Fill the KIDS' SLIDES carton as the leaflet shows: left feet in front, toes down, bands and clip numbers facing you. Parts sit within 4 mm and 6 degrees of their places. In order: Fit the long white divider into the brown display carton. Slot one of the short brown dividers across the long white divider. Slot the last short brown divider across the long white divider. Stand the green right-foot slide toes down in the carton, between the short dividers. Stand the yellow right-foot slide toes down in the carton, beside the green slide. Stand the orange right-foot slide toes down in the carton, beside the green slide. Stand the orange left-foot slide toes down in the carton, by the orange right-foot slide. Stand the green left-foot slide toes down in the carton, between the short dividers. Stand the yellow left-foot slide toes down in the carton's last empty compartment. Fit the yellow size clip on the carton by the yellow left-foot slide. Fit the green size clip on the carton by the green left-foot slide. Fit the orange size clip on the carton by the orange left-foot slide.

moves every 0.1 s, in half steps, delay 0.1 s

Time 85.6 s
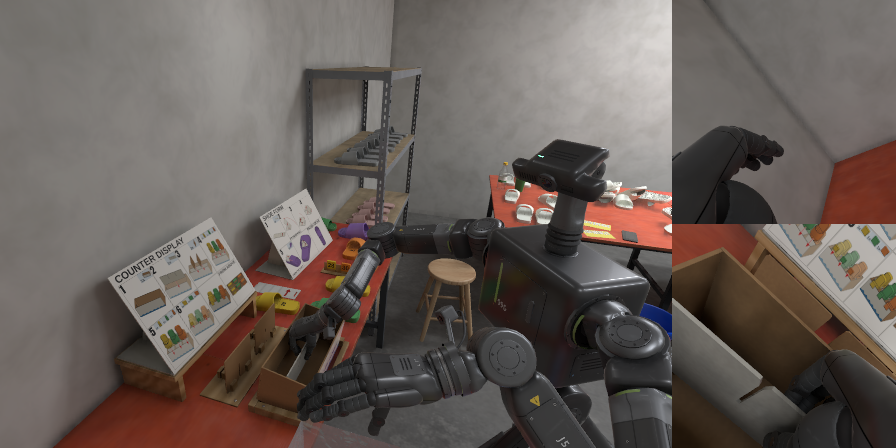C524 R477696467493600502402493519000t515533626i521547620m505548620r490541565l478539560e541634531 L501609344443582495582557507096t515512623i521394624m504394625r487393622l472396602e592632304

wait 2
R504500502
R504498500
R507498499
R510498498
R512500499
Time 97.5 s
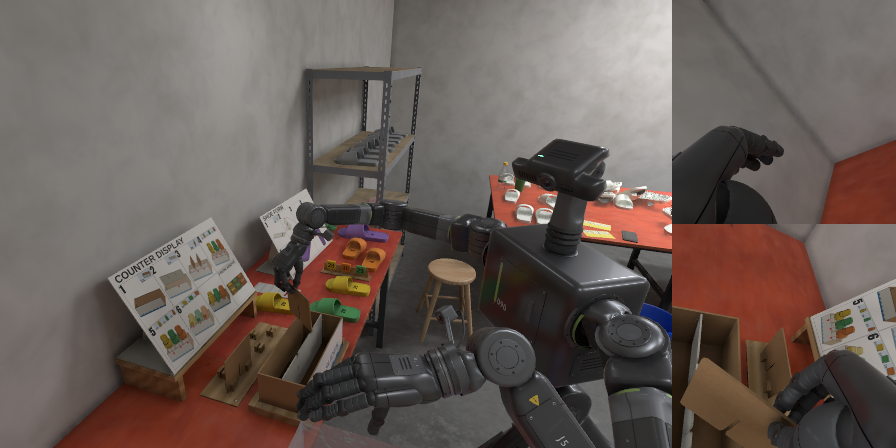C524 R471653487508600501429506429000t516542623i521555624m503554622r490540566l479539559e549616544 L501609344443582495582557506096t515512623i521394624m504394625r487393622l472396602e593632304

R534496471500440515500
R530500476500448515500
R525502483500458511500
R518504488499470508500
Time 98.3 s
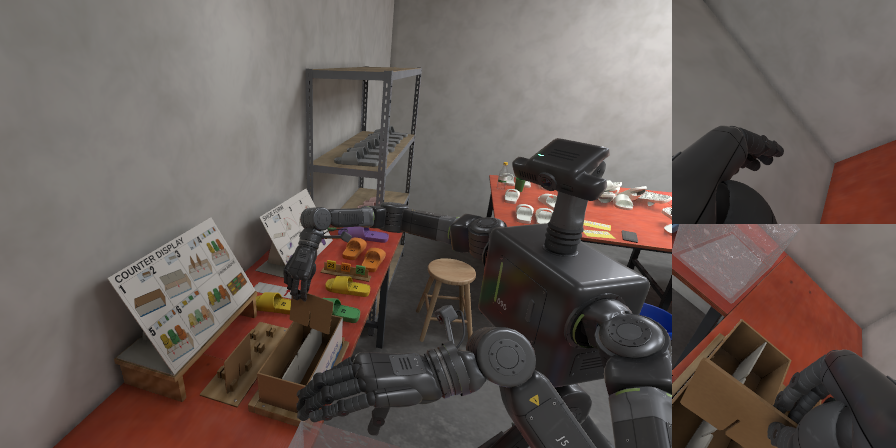C524 R478654481494600502468500405000t516542623i521555624m503554622r490540566l479539559e550619545 L501609344443582495582557507096t515512623i521394624m504394625r487393622l472396602e593632304

hold
hold
R503500499500498500500
R504502500500494500500
R504506502498492499500
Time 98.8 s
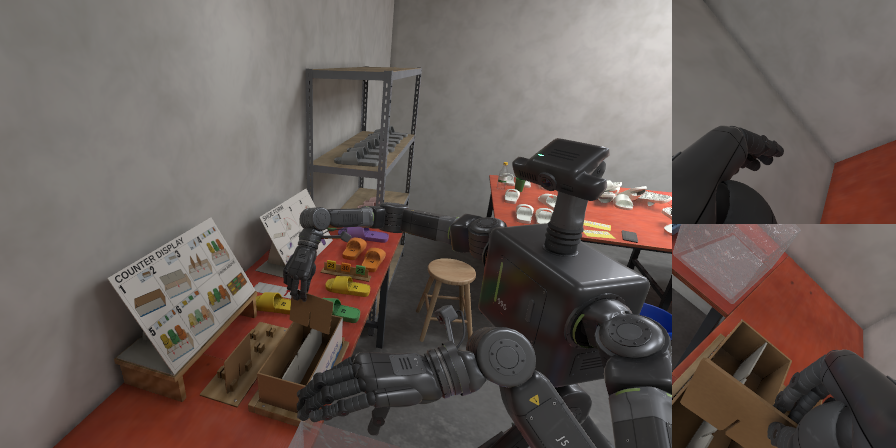C524 R478655481494600502469500405000t516542623i521555624m503554622r490540566l479539559e549619545 L501609344443582495582557507096t515512623i521394624m504394625r487393622l472396602e593632304

R502508501498492499500
R503508499498494499500
R503508499500496500500
R503510499
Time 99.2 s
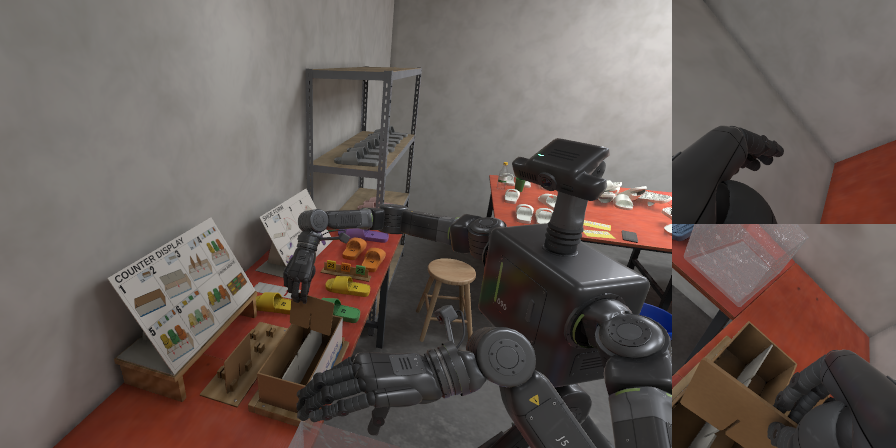C524 R478657481495600500474499404000t516542623i521555624m503554622r490540566l479539559e549620544 L501609344443582495582557507096t515512623i521394624m504394625r487393622l472396602e593632304

R503510499
R504510500
R504508500
R507508499
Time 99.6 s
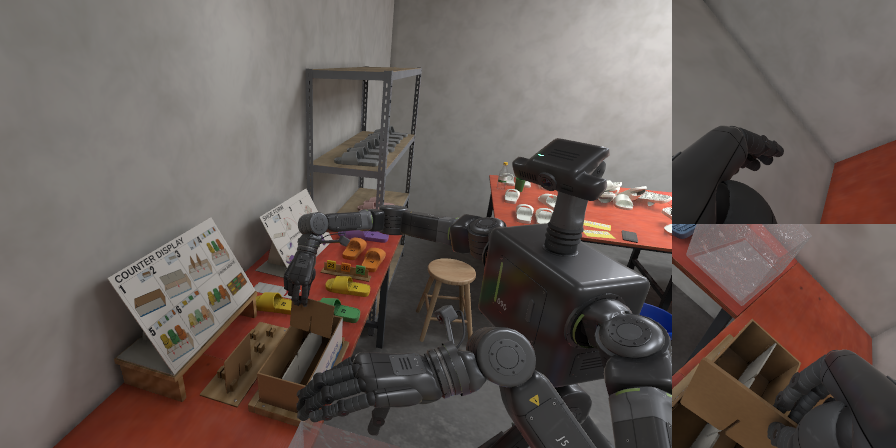C524 R478659481495600501474499403000t516542623i521555624m503554622r490540566l479539559e549621544 L501609344443582495582557507096t515512623i521394624m504394625r487393622l472396602e593632304

R504508500499500497500
R500510500
R497510501498500495500
R495508502498500495500
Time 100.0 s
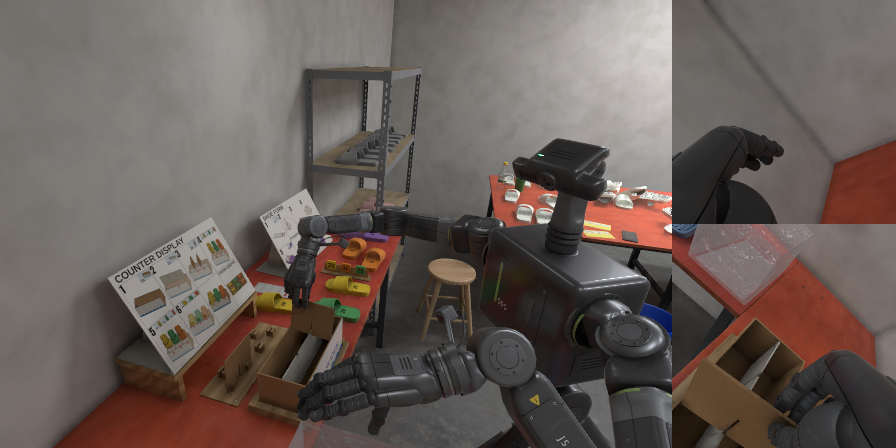C524 R478661481497600500474499403000t516542623i521555624m503554622r490540566l479539559e549622544 L501609344443582495582557507096t515512623i521394624m504394625r487393622l472396602e593632304

R492506503497500492500
R494506504499500493500
R495506502498500495500
R497506501498500495500
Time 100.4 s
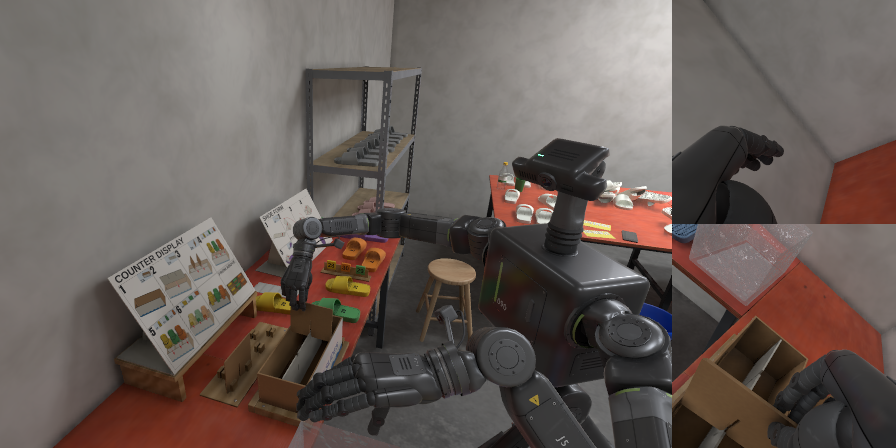C524 R477663481502600498474499403000t516542623i521555624m503554622r490540566l479539559e547623541 L501609344443582495582557507096t515512623i521394624m504394625r487393622l472396602e593632304

R499508502
R499510502
R500510500500500500500
R503510499
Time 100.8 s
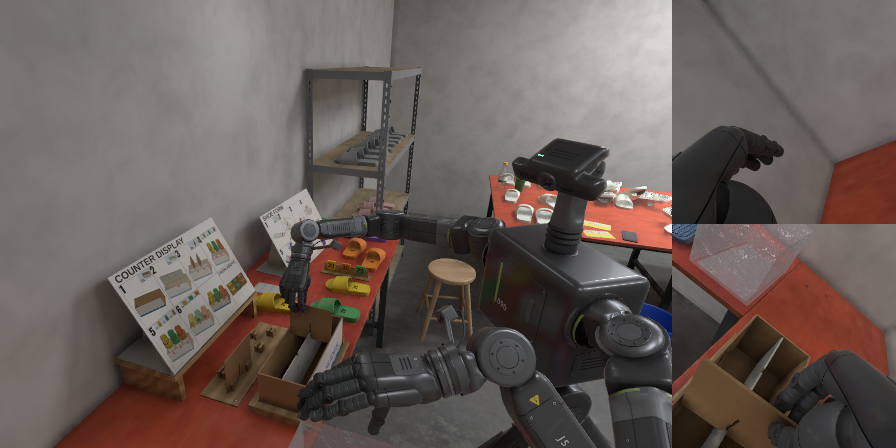C524 R476666481504600498474499403000t516542623i521555624m503554622r490540566l479539559e546624541 L501609344443582495582557507096t515512623i521394624m504394625r487393622l472396602e593632304

R503510499
R502510501
R502510501
R502510501
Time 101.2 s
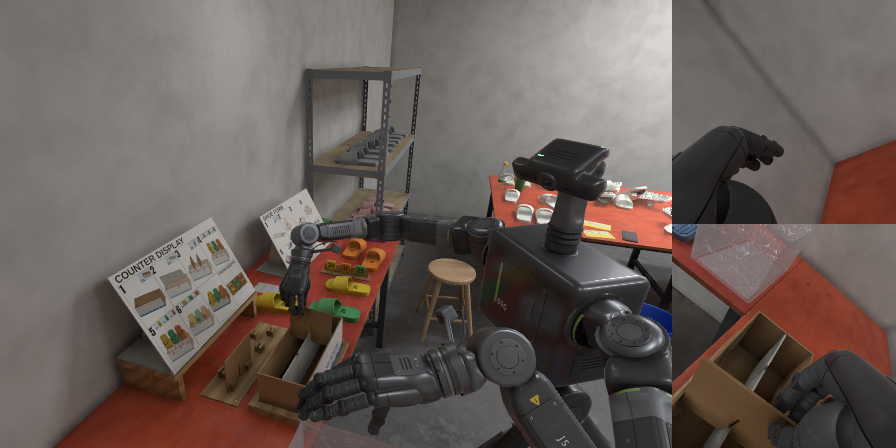C524 R476668481504600498474499403000t516542623i521555624m503554622r490540566l479539559e547625541 L501609344443582495582557507096t515512623i521394624m504394625r487393622l472396602e593632304

R503508499
R503508499e501496503
R503510499
R502510501
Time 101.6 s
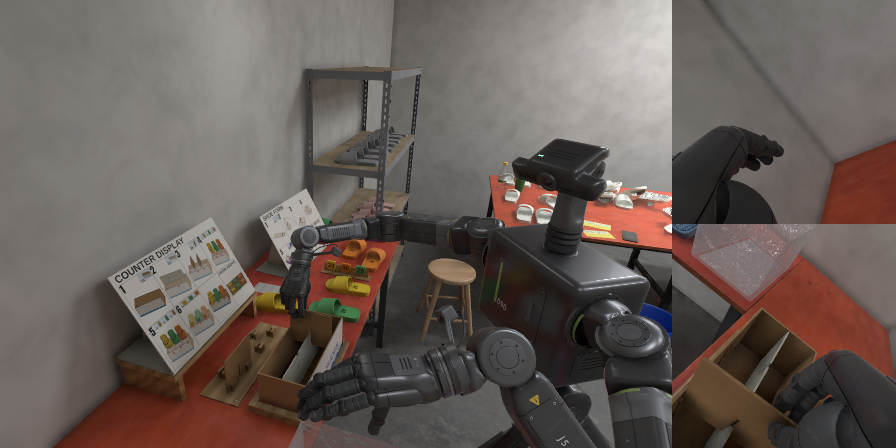C524 R476671481504600498474499403000t516542623i521555624m503554622r490540566l479539559e547625541 L501609344443582495582557507096t515512623i521394624m504394625r487393622l472396602e592632304

R502510501
R502508501
R502508501
R503510499
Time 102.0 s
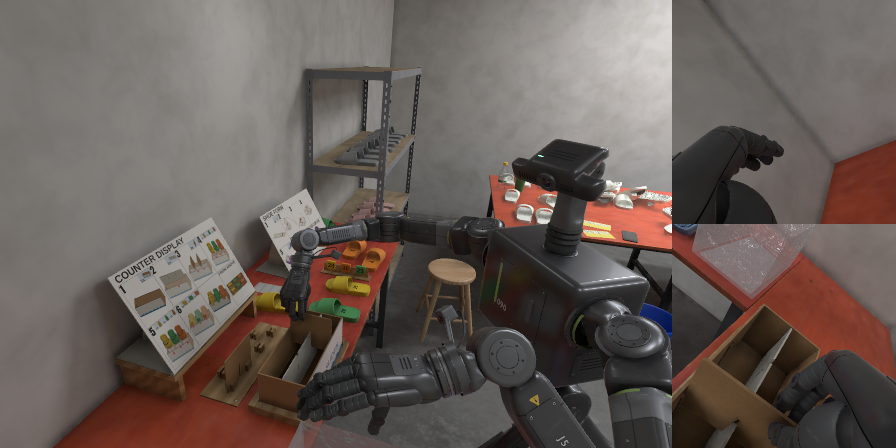C524 R476673481504600498474499403000t516542623i521555624m503554622r490540566l479539559e547626541 L501609344443582495582557507096t515512623i521394624m504394625r487393622l472396602e592632304

R503510499
R503510499
R500510500
R503510499
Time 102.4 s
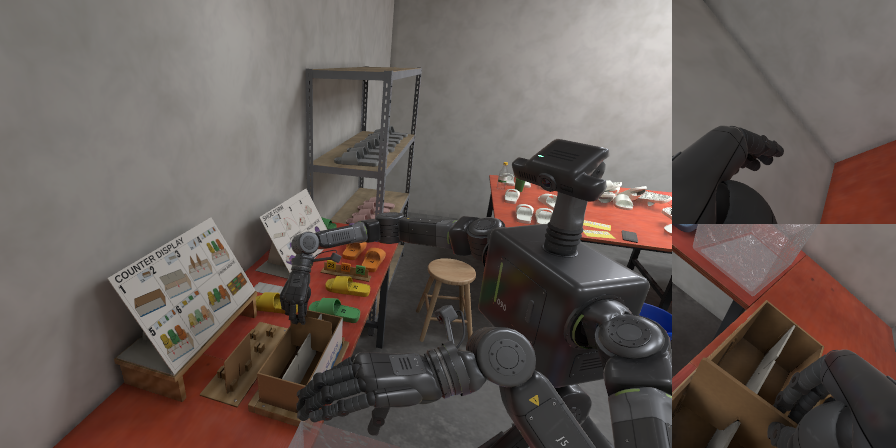C524 R476676481504600498474499403000t516542623i521555624m503554622r490540566l479539559e547627540 L501609344443582495582557507096t515512623i521394624m504394625r487393622l472396602e592632304

R503508499
R503508499
R502510501
R502510501
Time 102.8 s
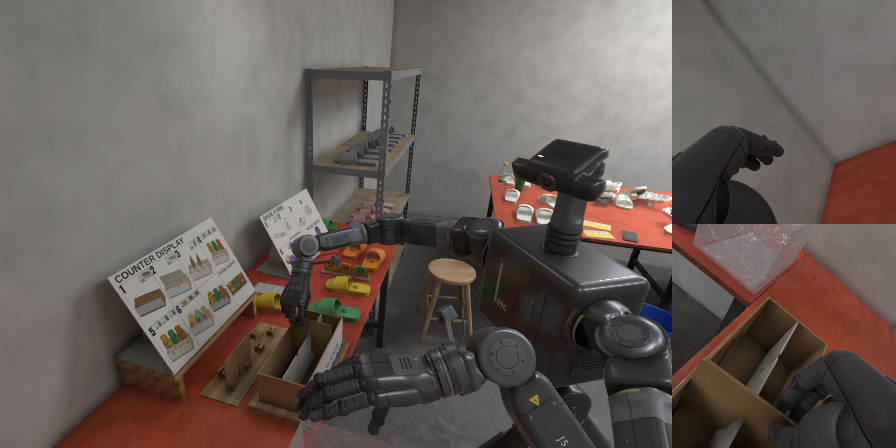C524 R476678481504600498474499403000t516542623i521555624m503554622r490540566l479539559e547628540 L501609344443582495582557507096t515512623i521394624m504394625r487393622l472396602e592632304

R502510501
R503510499
R503510499
R502508501
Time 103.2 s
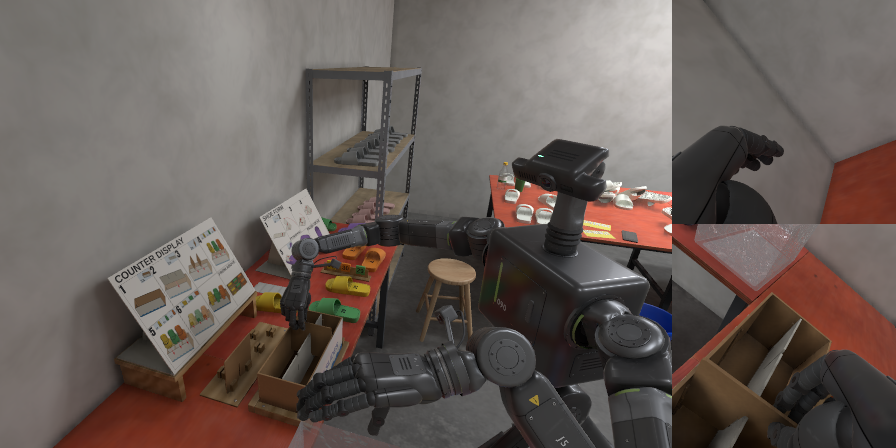C524 R476681481504600498474499403000t516542623i521555624m503554622r490540566l479539559e547629540 L501609344443582495582557507096t515512623i521394624m504394625r487393622l472396602e592632304

R502508501
R502510501
R503510499
R503510499
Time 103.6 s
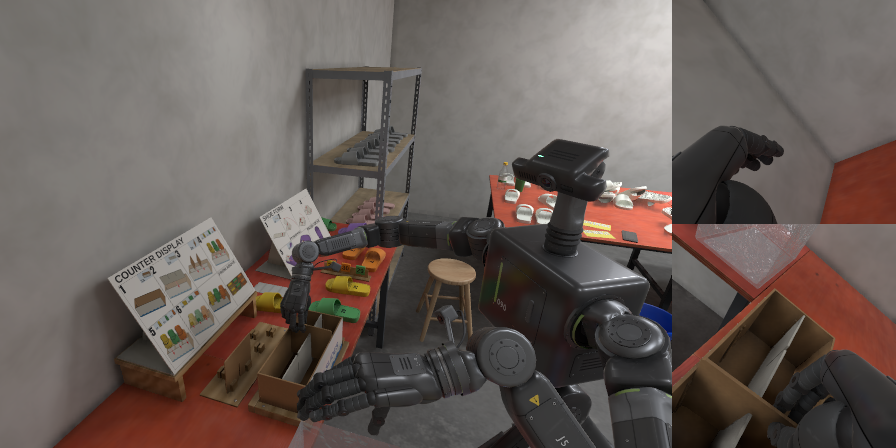C524 R476683481504600498474499403000t516542623i521555624m503554622r490540566l479539559e547630540 L501609344443582495582557507096t515512623i521394624m504394625r487393622l472396602e592632304

R502510501
R502510501
R502508501
R503508499
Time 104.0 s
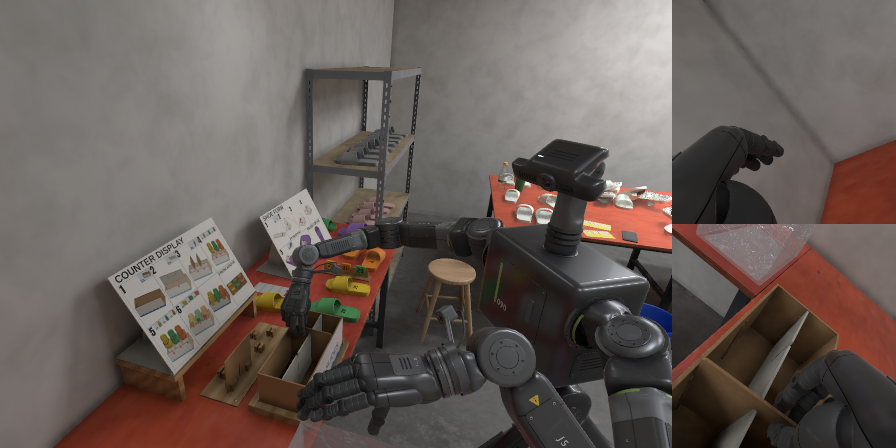C524 R476686481504600498474499403000t516542623i521555624m503554622r490540566l479539559e547631539 L501609344443582495582557507096t515512623i521394624m504394625r487393622l472396602e592632304

R503510499
R501510498
R500510500
R502506501
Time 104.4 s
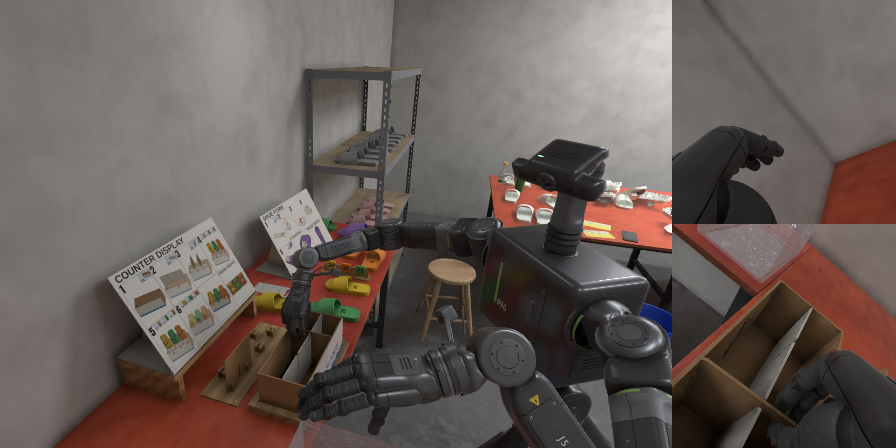C524 R476688481504600498474499403000t516542623i521555624m503554622r490540566l479539559e547632539 L501609344443582495582557507096t515512623i521394624m504394625r487393622l472396602e592632304

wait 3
Rt501509496i500495498m501497499
Rt500502500i500499500m500499500
Rt500499500i500501500m500501500
Rt500499500i500502500m499502500
Rt500498500i500502500m499502500
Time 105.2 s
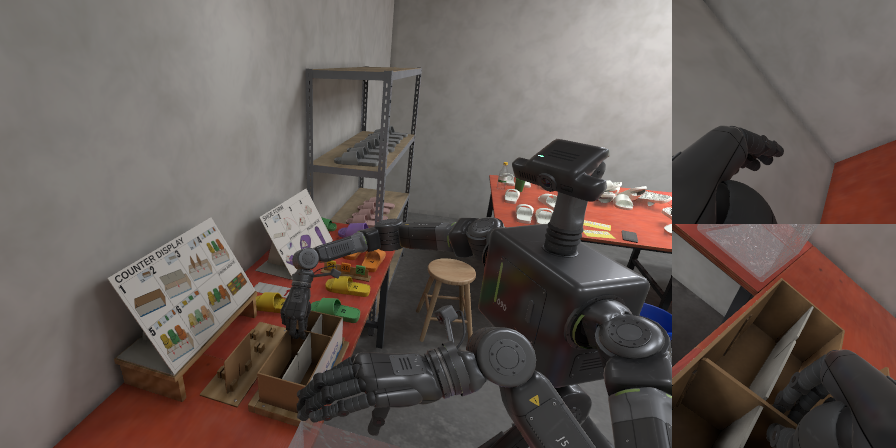C524 R476688481504600498474499403001t516540624i522557624m503556622r490540566l479539559e547632539 L501609344443582495582557507096t515512623i521394624m504394625r487393622l472396602e592632304

Rt500498500i500503500m499503500
Rt500489500i500508500m500509501
Rt500489500i501508501m501510502
Rt500490500i501507501m502508502
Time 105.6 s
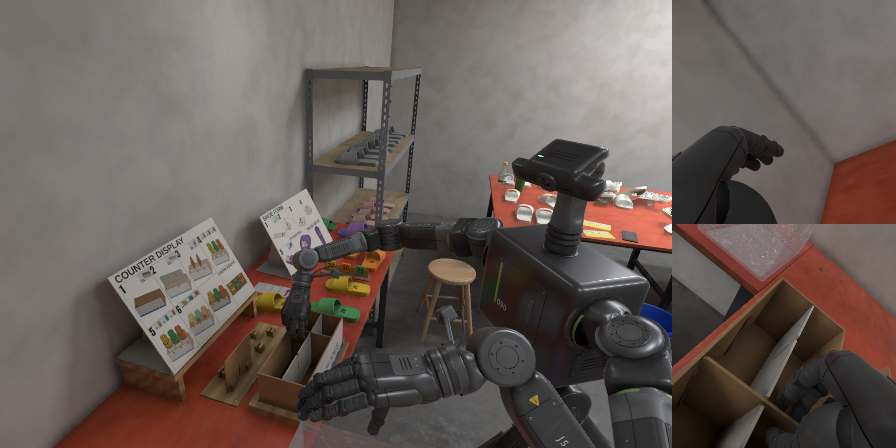C524 R476689481504600498474499403017t516532624i522563625m503563623r490540566l479539559e547632539 L501609344443582495582557507096t515512623i521394624m504394625r487393622l472396602e592632304

Ri502503501m502503502
R500496500i501502500m503501501
R500492500
R503486499
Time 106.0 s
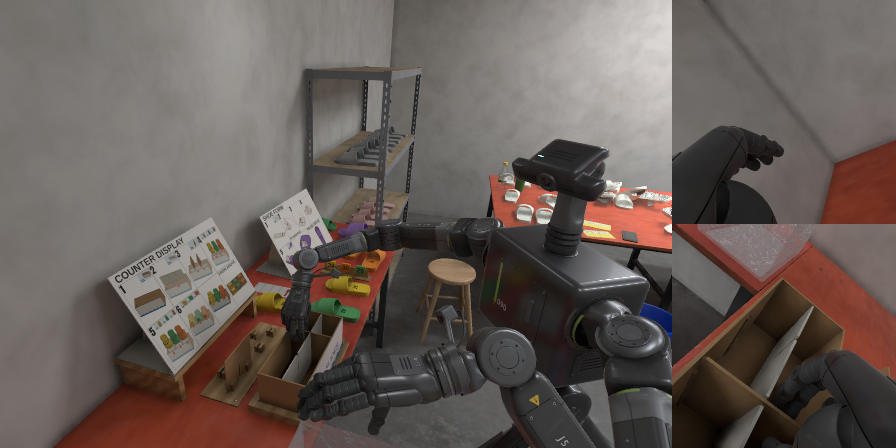C524 R476688481504600498474499403025t516527624i523567625m506567625r490540566l479539559e547632539 L501609344443582495582557507096t515512623i521394624m504394625r487393622l472396602e592632304

R503476499
R500466500500502500500
R494458499503506499500
R486458496506514496500
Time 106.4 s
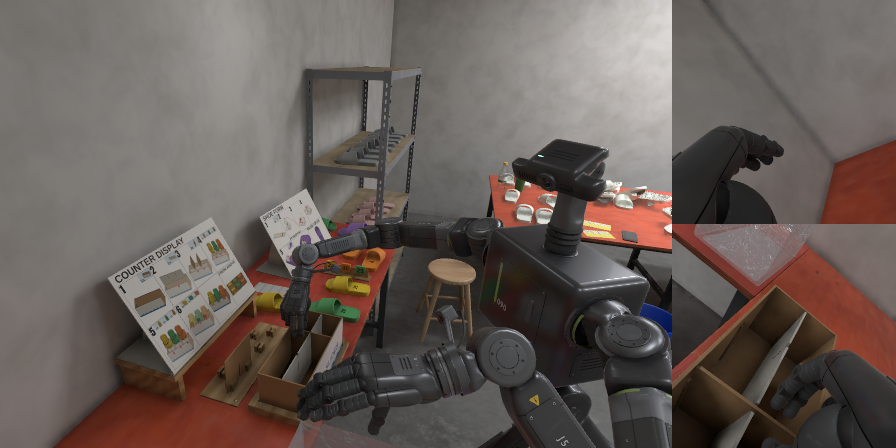C524 R476682481504600498472499404025t516527624i523567625m506567625r490540566l479539559e547630539 L501609344443582495582557507096t515512623i521394624m504394625r487393622l472396602e592632304

R475464491509526495500e480476487
R464474488511536494500e478476481
R454484486514546493500e471478472
R449492486514552493500
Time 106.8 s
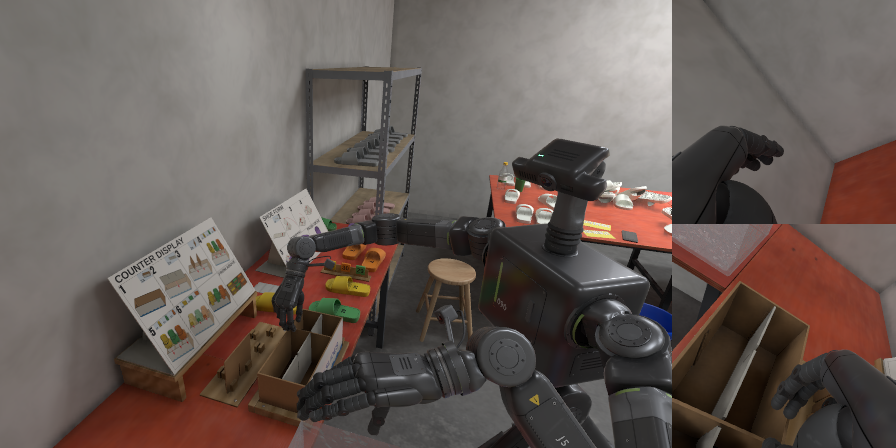C524 R469677480509599504450508414025t516527624i523567625m506567625r490540566l479539559e542625535 L501609344443582495582557507096t515512623i521394624m504394625r487393622l472396602e592632304

R445494487512556497500
R445494487512558499500
R447494486511558500500
R449494486507558503500
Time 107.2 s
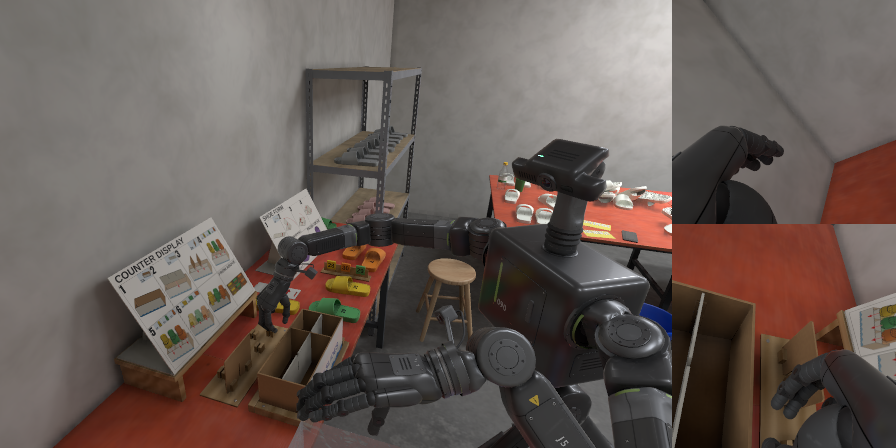C524 R457676477514599508421516441025t516527624i523567625m506567625r490540566l479539559e536623527 L501609344443582495582557507096t515512623i521394624m504394625r487393622l472396602e592632304

R451496487506558507500
R451498487503558508500
R453500484502556510500e478488455
R454502484501556512500
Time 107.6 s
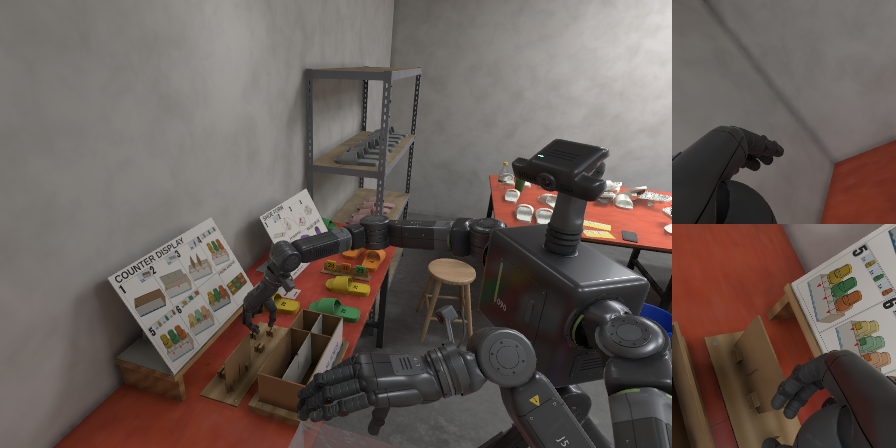C524 R446677474512599505403513478025t516527624i523567625m506567625r490540566l479539559e531621518 L501609344443582495582557507096t515512623i521394624m504394625r487393622l472396602e592632304

R459502484500556515500
R463506486499554517500
R467510486499550517500
R475512487498542514500
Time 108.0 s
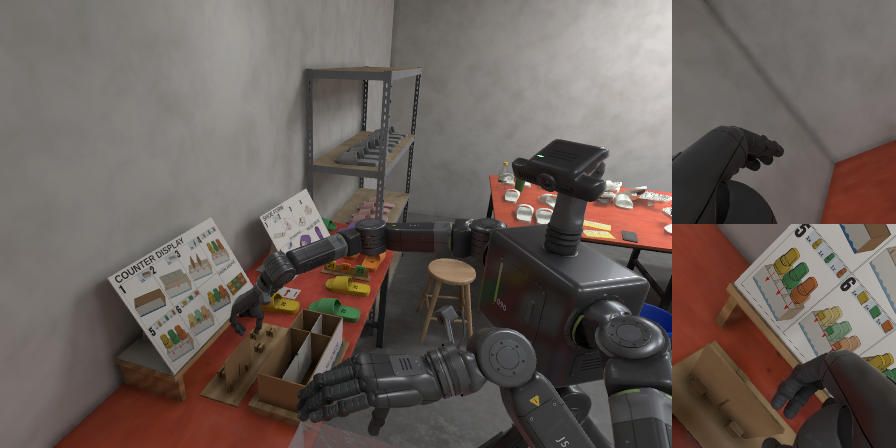C524 R438678470503600502401503516025t516527624i523567625m506567625r490540566l479539559e527622509 L501609344443582495582557507096t515512623i521394624m504394625r487393622l472396602e592632304

R482510490499532513500
R490506493500522511500
hold
hold
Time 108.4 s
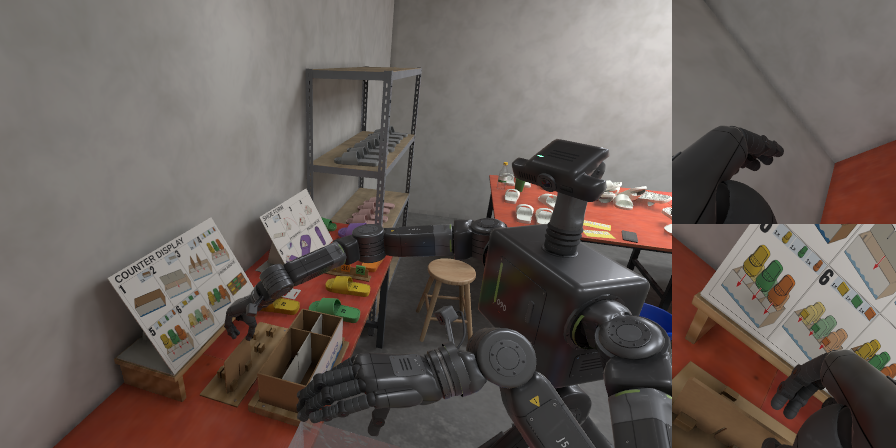C524 R434680469496600501405496532025t516527624i523567625m506567625r490540566l479539559e526623504 L501609344443582495582557507096t515512623i521394624m504394625r487393622l472396602e593632304

hold
hold
R502508501i500499500m500499500
R501518503500502500500t499503500i500496500m500496500
R502524501
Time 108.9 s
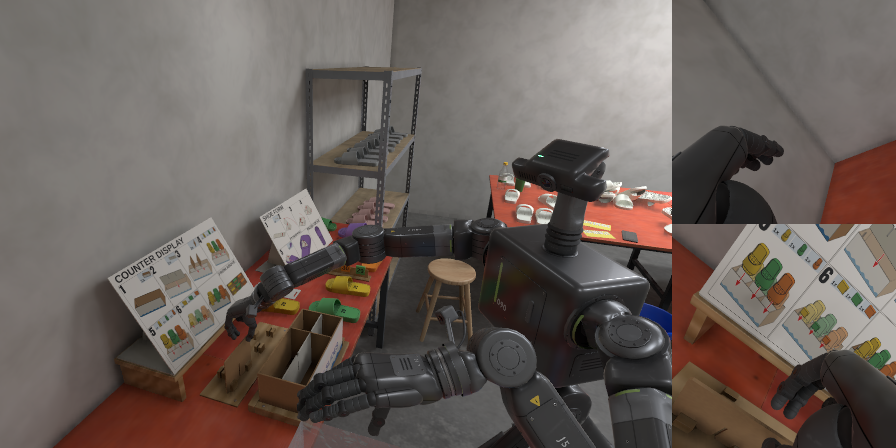C524 R434682469496600501406496533024t515527624i523566625m506566625r490540566l479539559e526624503 L501609344443582495582557507096t515512623i521394624m504394625r487393622l472396602e593632304

R502526501i500496500m500496500
R504524502t500503500
R503520503r500500499
Rt500500501r500499500
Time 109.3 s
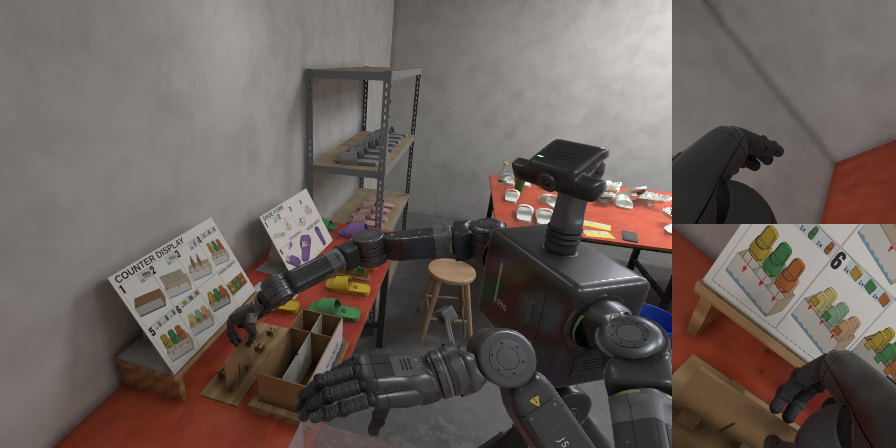C524 R435687469496600501406496533016t515531624i523562625m506562625r490540566l479539559e527627502 L501609344443582495582557507096t515512623i521394624m504394625r487393622l472396602e593632304

Rt500501500i500499500m500499500r499500500
R502498501t501506498i500496499m500496499r500500498l500500499
Rt500502500i500499500m500499500r500501500l501500500
Rt500499500i500501500m500501500l500500501
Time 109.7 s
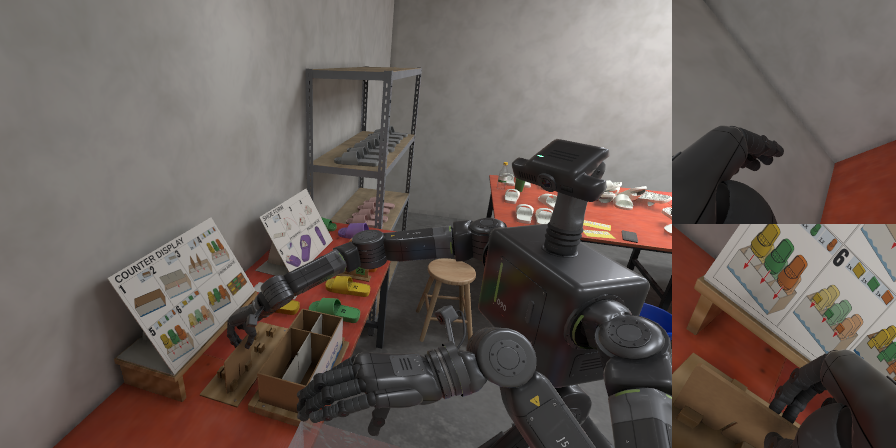C524 R434687469496600501406496533011t515534623i523560625m506560625r490540565l479539559e527627502 L501609344443582495582557507096t515512623i521394624m504394625r487393622l472396602e593632304

Rt500505500i498496499m499494497r500500501l500500501
Rt500506500m499494497
hold
Rt501507499i499496499m499495499
Rt501509498i499496499
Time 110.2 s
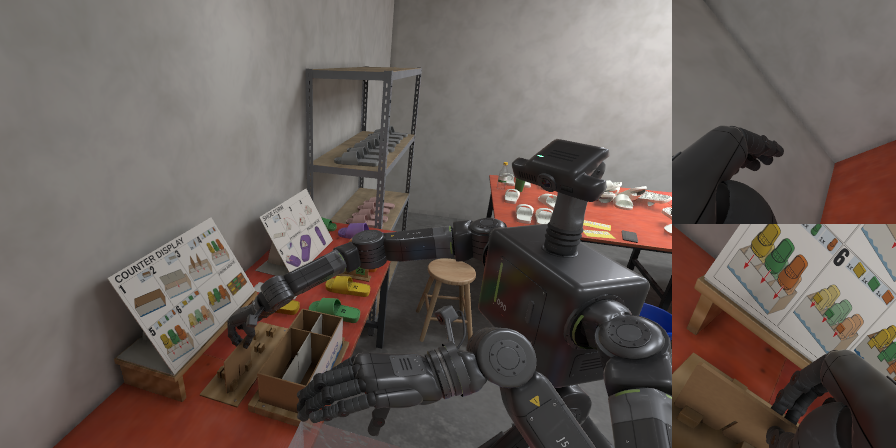C524 R435688469496600501406496533002t515538624i521556624m505555622r490540566l479539560e527627502 L501609344443582495582557507096t515512623i521394624m504394625r487393622l472396602e593632304

Rt501509498i500496499
Rt501510497i500496499m500494497
Rt501512496i500495498
Rt502514494
Rt502516494i499494498
hold
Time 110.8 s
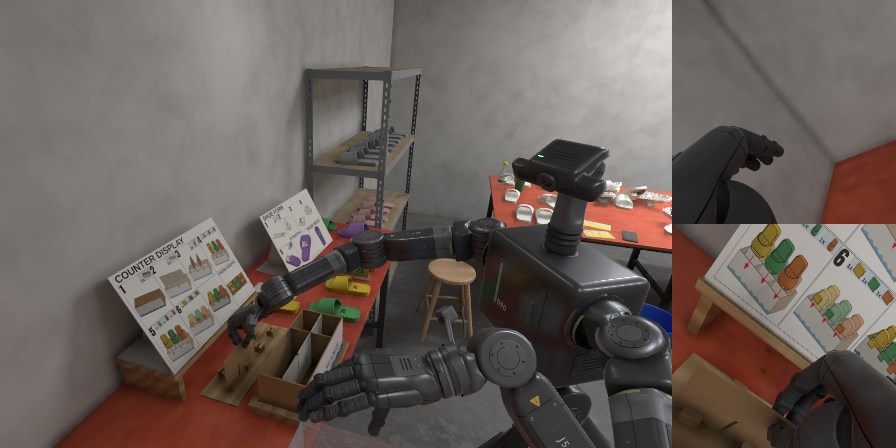C524 R434687469496600501406496533000t516541624i521554624m504554623r490540566l479539560e527627502 L501609344443582495582557507096t515512623i521394624m504394625r487393622l472396602e593632304

hold
R504486502
R504474502
R501460503
R502450501e497472507
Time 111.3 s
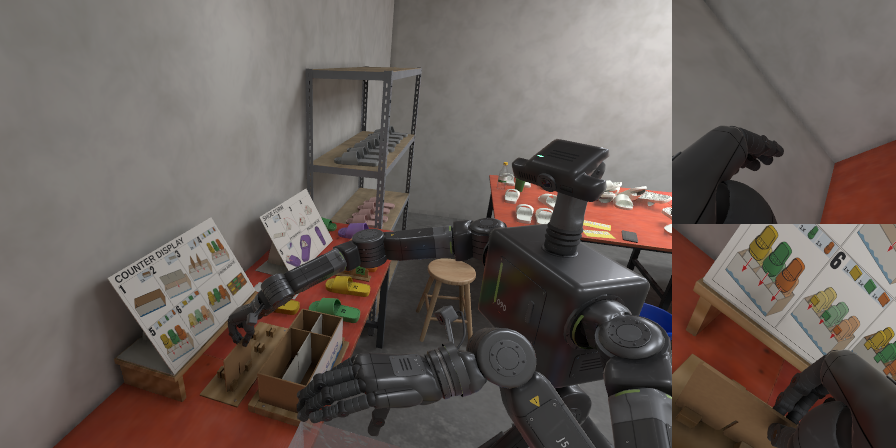C524 R435684469496600501406496533000t515541624i521554624m504554623r490540566l479539560e526625503 L501609344443582495582557507096t515512623i521394624m504394625r487393622l472396602e593632304

R503440499498498499500
R507434499497496497500
R513434499492488492500
R524436495490478489500
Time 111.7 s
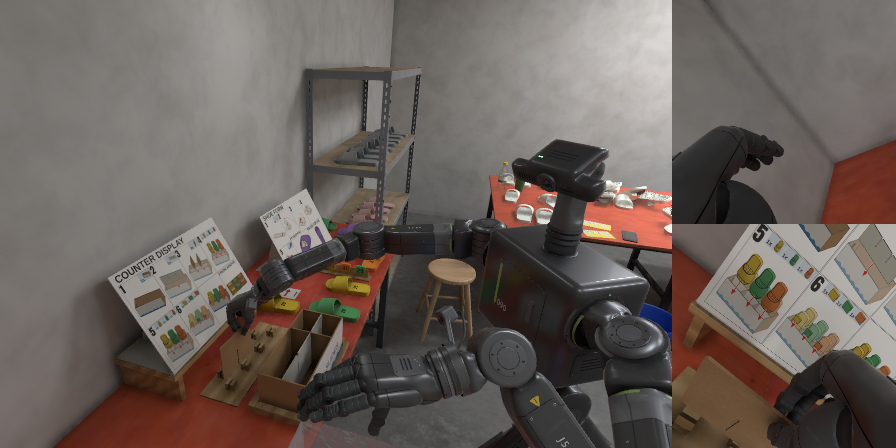C524 R435673469498600500405498531000t516541624i521555624m504554623r490540566l479539560e526619507 L501609344443582495582557507096t515512623i521394624m504394625r487393622l472396602e592632304

R534440493486466487500
R542444488485454485500
R549454489486446487500
R550460485489442491500
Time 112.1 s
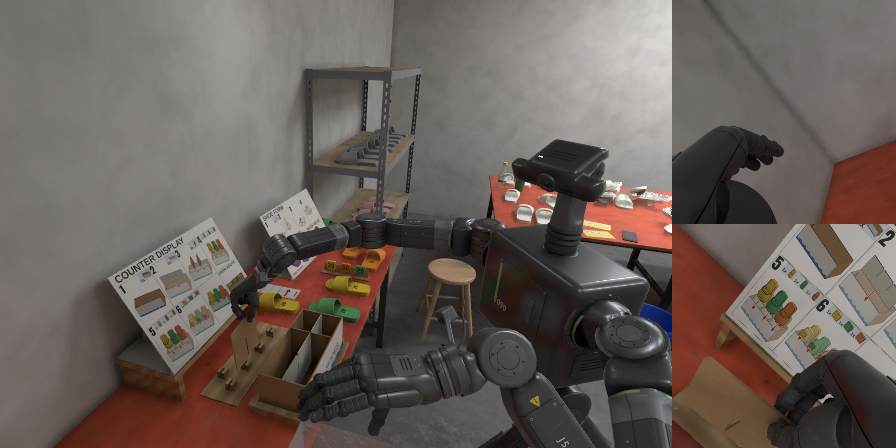C524 R443661466508599491400509504000t516541624i521555624m504554622r490540566l479539560e529616516 L501609344443582495582557507096t515512623i521394624m504394625r487393622l472396602e592632304

R552468486493438495500e515492535
R550476485496436498500
R550482485500436504500
R548486484501436507500
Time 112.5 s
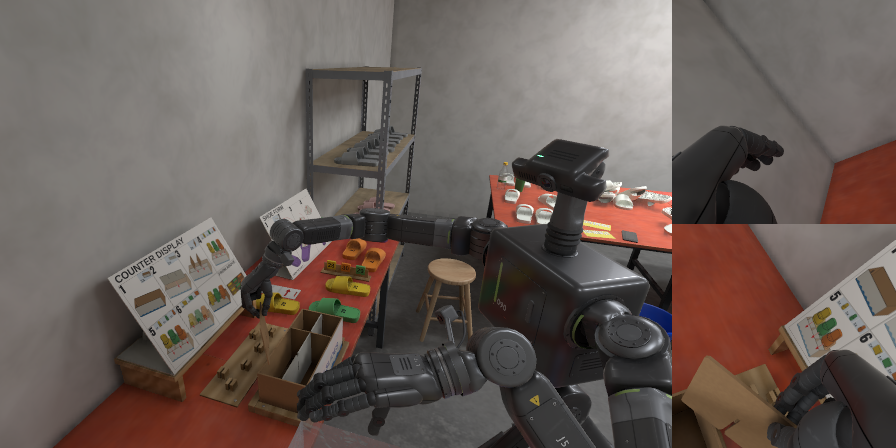C524 R453655463515599493408511461000t516541624i521555624m504554622r490540566l479539560e532615522 L501609344443582495582557507096t515512623i521394624m504394625r487393622l472396602e593632304

R548488486503438512500
R548492486502438514500
R547494488502438516500
R544494489502440516500
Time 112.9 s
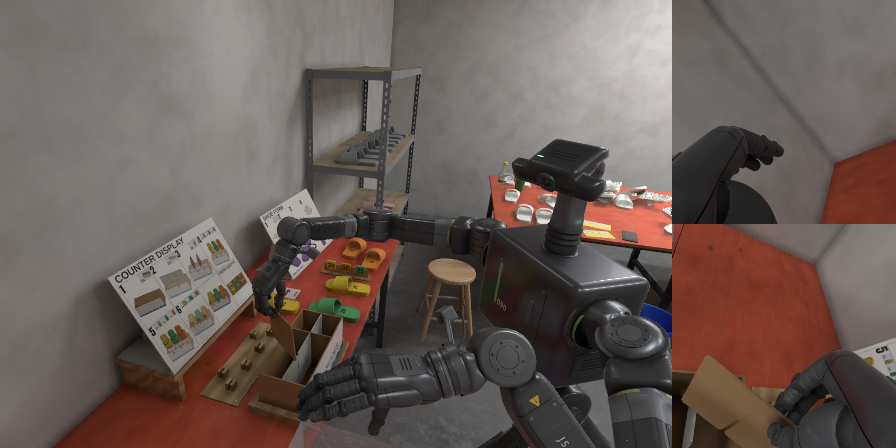C524 R462653460507600500433505426000t516541624i521555624m504554622r490540566l479539560e535618526 L501609344443582495582557507096t515512623i521394624m504394625r487393622l472396602e592632304

R539498491503448514500
R532500492501460512500e505502509
R522502494500472509500
R514502497499482506500
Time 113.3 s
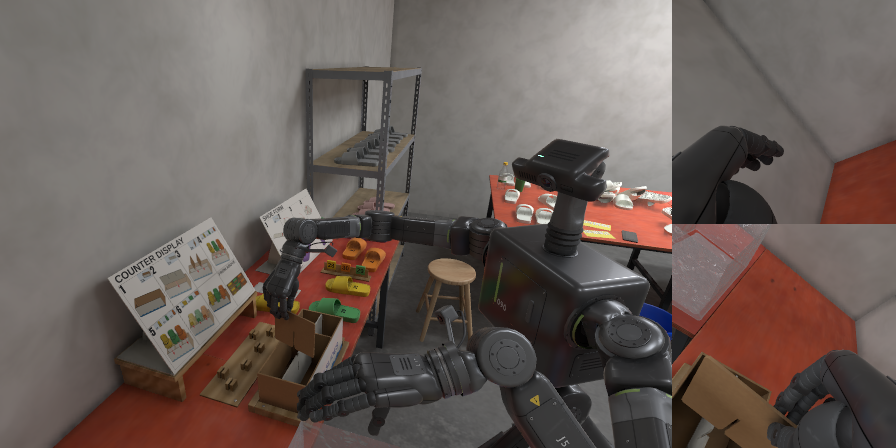C524 R469653458497600502462501407000t516541624i521555624m504554622r490540566l479539560e536619529 L501609344443582495582557507096t515512623i521394624m504394625r487393622l472396602e592632304

hold
hold
R502498501500500500500
hold
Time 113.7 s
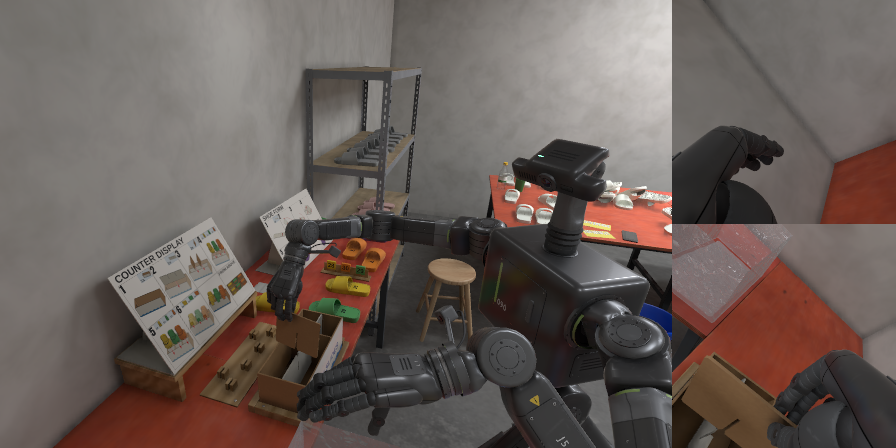C524 R470654458495600502468500405000t516541624i521555624m504554622r490540566l479539560e536620529 L501609344443582495582557507096t515512623i521394624m504394625r487393622l472396602e592632304

hold
R502500501500496500500
R502502501499490502500
R502506501499486502500
R502506501500486500500
R502508501500488500500
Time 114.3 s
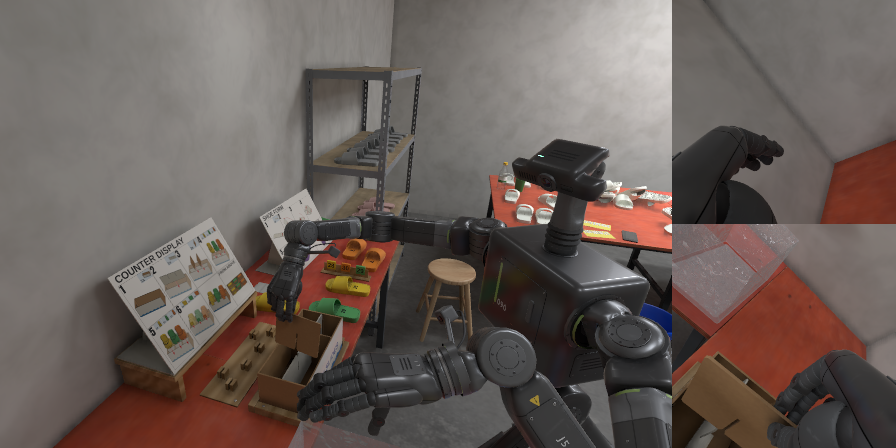C524 R470655458494600501474499403000t516541624i521555624m504554622r490540566l479539560e536621528 L501609344443582495582557507096t515512623i521394624m504394625r487393622l472396602e592632304

R502508501
R504510500
R504510500
R504510500
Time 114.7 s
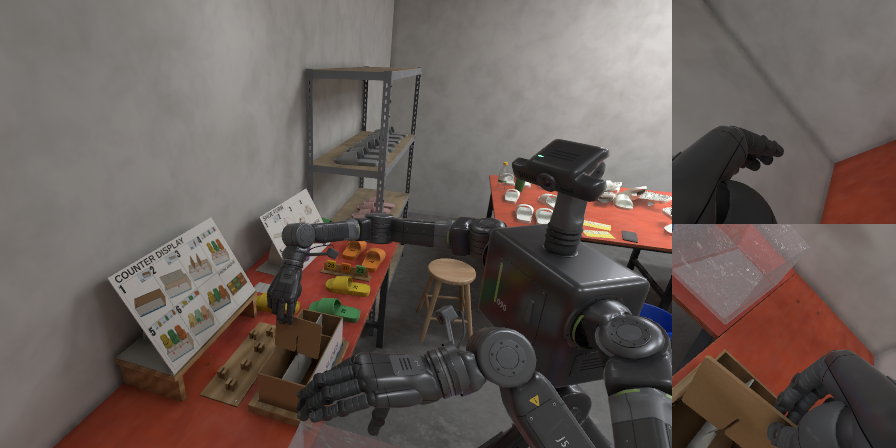C524 R470658458494600501478499402000t516541624i521555624m504554622r490540566l479539560e536622528 L501609344443582495582557507096t515512623i521394624m504394625r487393622l472396602e592632304

R504508500
R504508500
R504508500
R502510501499500497500
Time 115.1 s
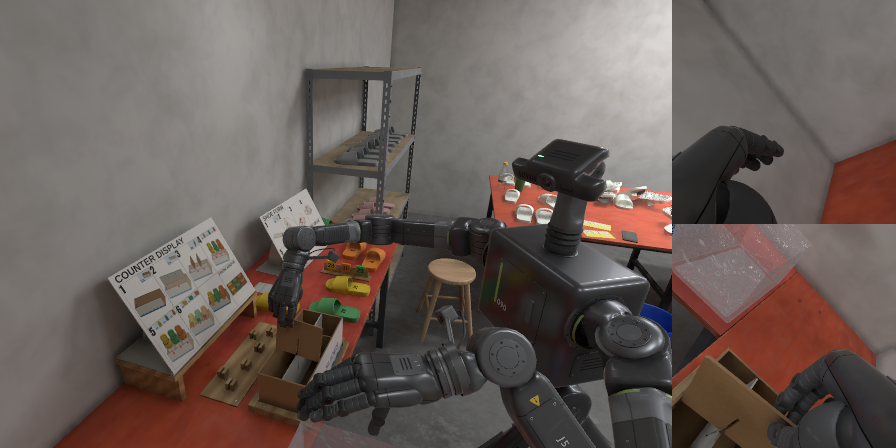C524 R471660457494600501478499402000t516541624i521555624m504554622r490540566l479539560e536623528 L501609344443582495582557507096t515512623i521394624m504394625r487393622l472396602e592632304

R497508503498500495500
R494508504499500493500
R492506503499500493500
R492506503497500492500
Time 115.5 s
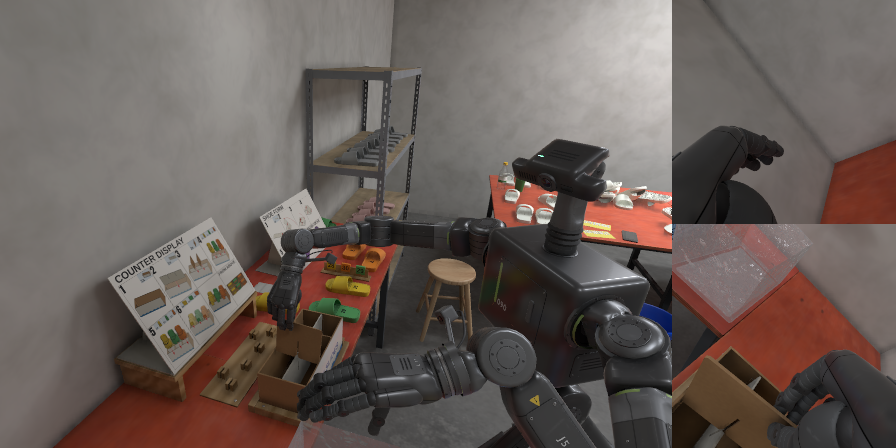C524 R470662458498600500478499402000t516541624i521555624m504554622r490540566l479539560e535624526 L501609344443582495582557507096t515512623i521394624m504394625r487393622l472396602e592632304

R494506504496500494500
R497508503498500495500
R499510502
R502510501
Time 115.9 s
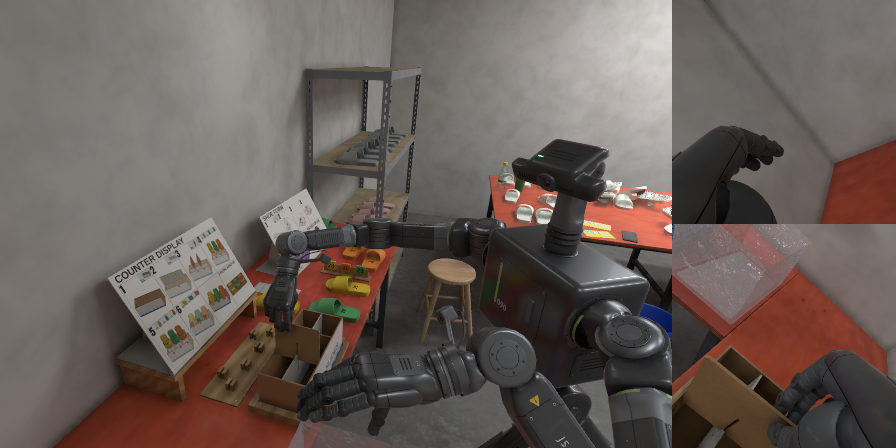C524 R469664458502600498478499402000t516541624i521555624m504554622r490540566l479539560e534625524 L501609344443582495582557507096t515512623i521394624m504394625r487393622l472396602e592632304

R502510501
R502510501
R502510501
R502510501
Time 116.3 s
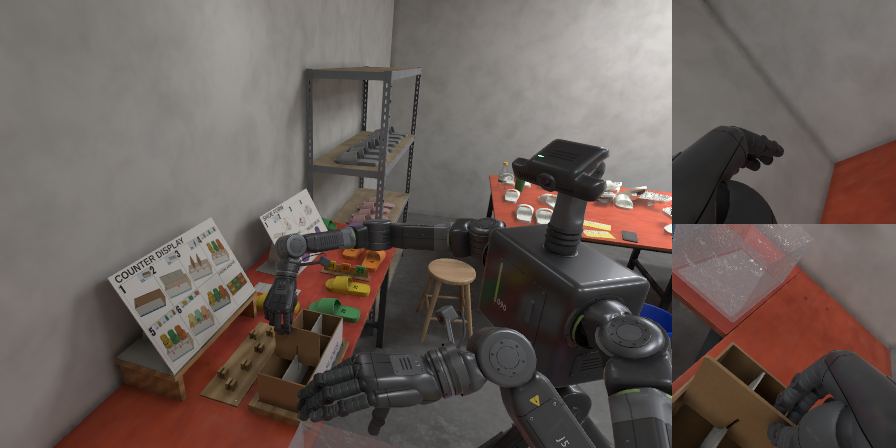C524 R469666458502600498478499402000t516541624i521555624m504554622r490540566l479539560e535626524 L501609344443582495582557507096t515512623i521394624m504394625r487393622l472396602e592632304

R502510501
R502510501
R502510501
R502510501
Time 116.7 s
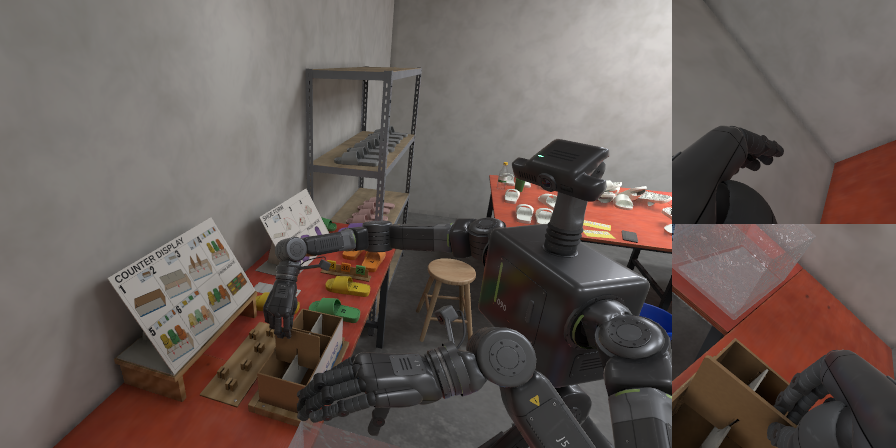C524 R468669458502600498478499402000t516541624i521555624m504554622r490540566l479539560e535627524 L501609344443582495582557507096t515512623i521394624m504394625r487393622l472396602e592632304

R502510501
R502508501
R502508501
R502510501
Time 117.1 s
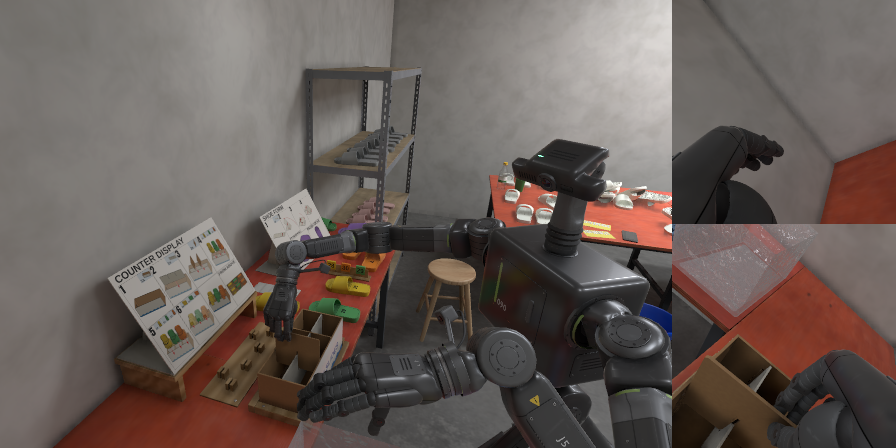C524 R468671458502600498478499402000t516541624i521555624m504554622r490540566l479539560e535628524 L501609344443582495582557507096t515512623i521394624m504394625r487393622l472396602e592632304

R502510501
R502510501
R502510501
R503510499
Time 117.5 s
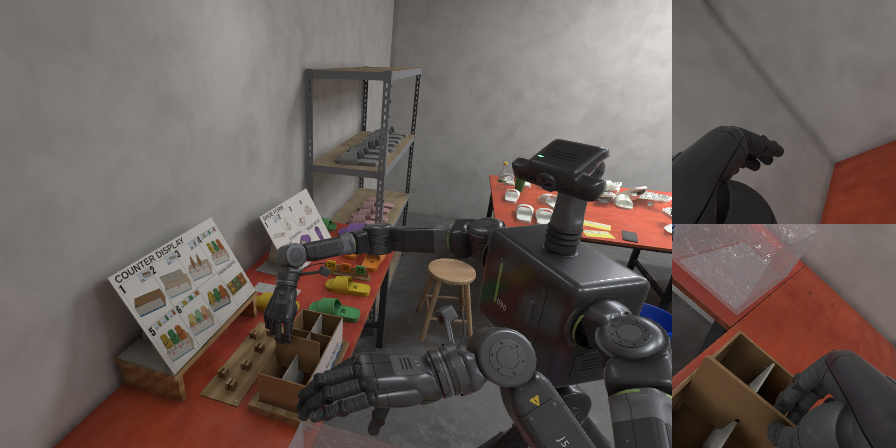C524 R468674458502600498478499402000t516541624i521555624m504554622r490540566l479539560e535629524 L501609344443582495582557507096t515512623i521394624m504394625r487393622l472396602e592632304

R503510499
R502510501e498498499
R502510501
R501508503
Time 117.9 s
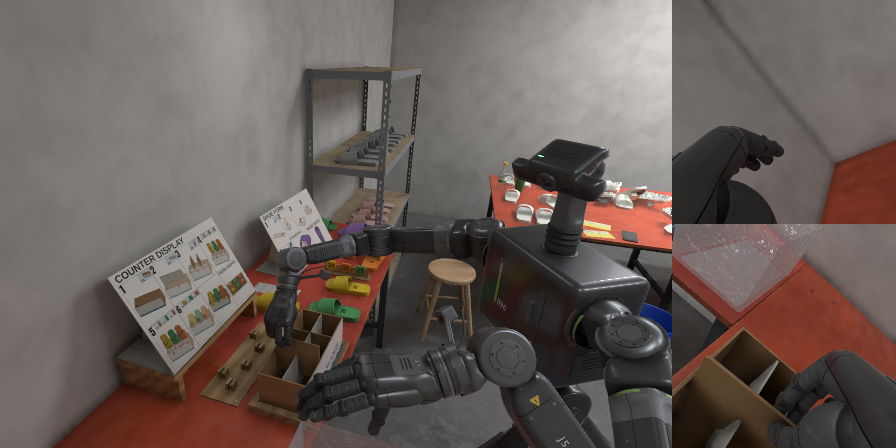C524 R469677458502600498478499402000t516541624i521555624m504554622r490540566l479539560e535629524 L501609344443582495582557507096t515512623i521394624m504394625r487393622l472396602e592632304

R502510501
R502510501
R503510499
R502510501
